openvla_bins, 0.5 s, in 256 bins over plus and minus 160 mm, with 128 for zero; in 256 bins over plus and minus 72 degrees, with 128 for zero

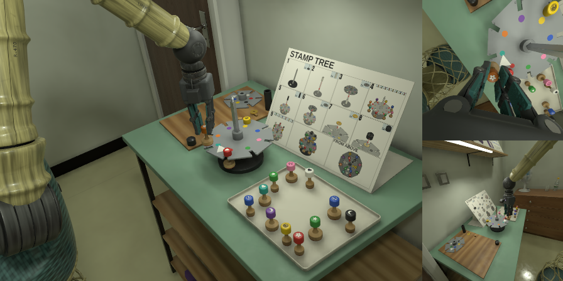R -19 -44 1188, 15 83 53, 96 -1 -27, 20. Base. Camera 779, -15 -83 -54

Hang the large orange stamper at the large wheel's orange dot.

100 122 206 128 128 128 0 128 128 128
